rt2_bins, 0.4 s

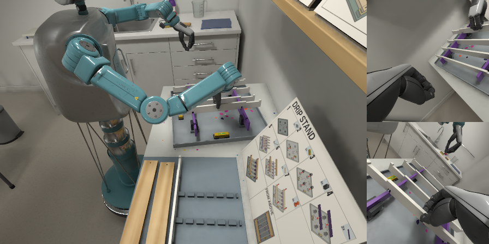R 528 -247 104, 0 -2 -100, 11 99 -2, 3, tips 15 38 125, 22 56 124, 5 56 126. L 483 159 212, 0 0 -100, -95 32 0, 0, tips 14 -42 123, 21 -50 125, 4 -49 124. Base. Camera 282 -989 675, 9 76 -65, 98 -19 -8

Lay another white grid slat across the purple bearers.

0 128 128 113 128 128 128 255 128 128 128 128 128 128 128 128 128 128 128 128 128 128 128 255 128 128 128 128 128 128 128 128 128 128 128 128
